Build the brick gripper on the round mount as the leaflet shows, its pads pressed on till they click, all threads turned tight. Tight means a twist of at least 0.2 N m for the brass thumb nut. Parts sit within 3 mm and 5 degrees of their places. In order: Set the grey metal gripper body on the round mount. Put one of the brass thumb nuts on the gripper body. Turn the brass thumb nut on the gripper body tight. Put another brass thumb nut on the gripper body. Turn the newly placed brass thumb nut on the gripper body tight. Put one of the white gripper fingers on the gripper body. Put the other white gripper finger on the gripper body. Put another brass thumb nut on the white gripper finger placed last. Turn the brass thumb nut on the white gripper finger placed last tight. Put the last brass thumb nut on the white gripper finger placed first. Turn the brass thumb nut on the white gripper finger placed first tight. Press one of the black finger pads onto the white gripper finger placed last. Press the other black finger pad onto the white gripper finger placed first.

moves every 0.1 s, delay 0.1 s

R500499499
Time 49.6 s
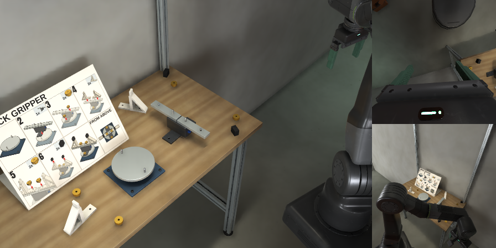C545 R632712533500600500415500447110e616615451

B503502504
B510507514
B519514528
B528522542
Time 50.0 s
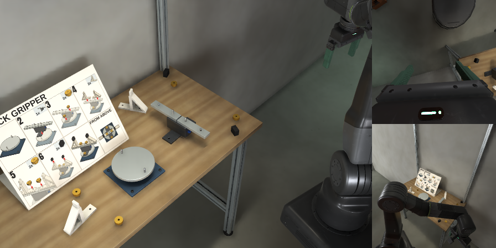C545 R626712535500600500417500444110e614615451

B536528554
R497500500 B542533563
B545537569
B547539573
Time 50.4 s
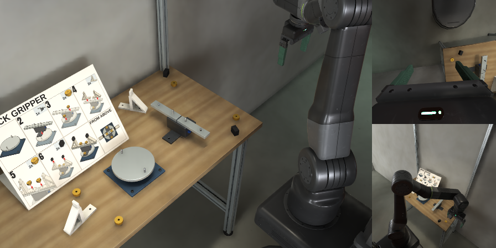C545 R584712539500600500428500431110e590615455

B548539573
B546537571
B543534566
B538530558
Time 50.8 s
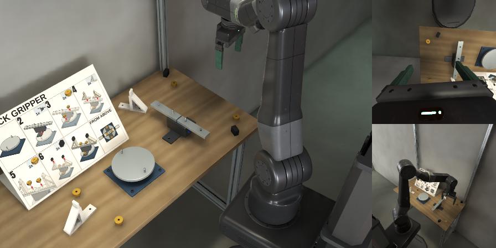C545 R531712535500600500445500417110e555615454

B531525547
B523518535
B514510521
hold
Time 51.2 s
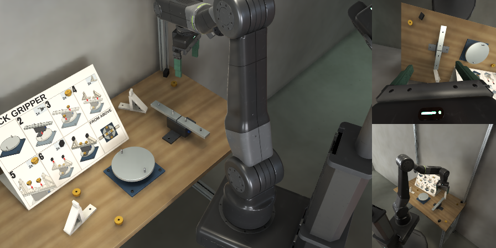C545 R501712526500600500456500410110e533615448

hold
hold
hold
hold
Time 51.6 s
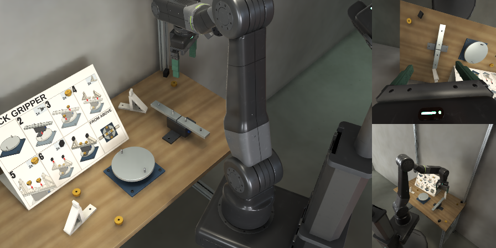C545 R500712526500600500456500410110e531615448

hold
hold
R498504497500503500460
R495510494500507500500
R491519490500512500500
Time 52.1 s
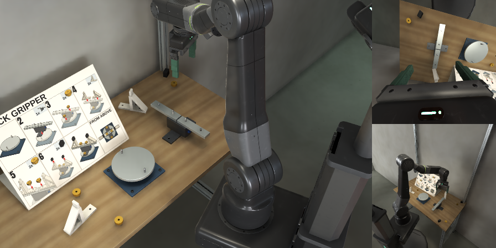C545 R500713526500600500455500411110e530615448

R489527488500515500500
R491535490501512500500
R494540493501508500500
R497542496500505501500
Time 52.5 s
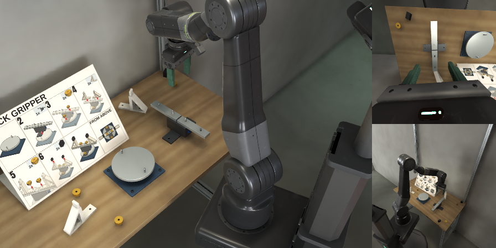C545 R496724522501600500439500421070e527616450

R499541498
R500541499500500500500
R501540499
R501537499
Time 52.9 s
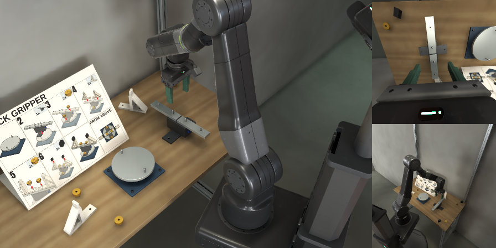C545 R495743521500600500436500424070e520621459

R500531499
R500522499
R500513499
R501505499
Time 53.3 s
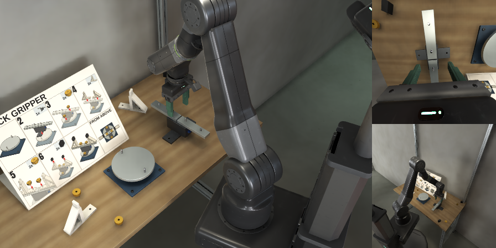C545 R495757521501600499436500423070e514626467

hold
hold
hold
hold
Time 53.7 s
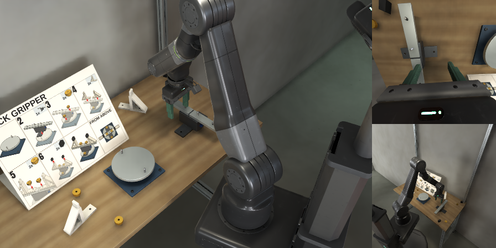C545 R495758521500600500436500423070e514626468

hold
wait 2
R505494502
R512491507
R523493515500501500500
